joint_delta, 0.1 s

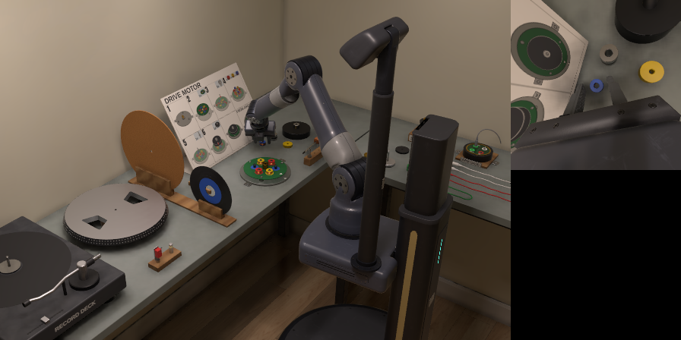R joints 22 51 77 -46 34 -102, 585 -308 21, 23 -52 -82, -91 -42 1, 42. Torso joints 428. Base. Camera -624 1637 1261, 46 -72 -51, -84 -54 0

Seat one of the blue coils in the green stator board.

R501505497497497502500
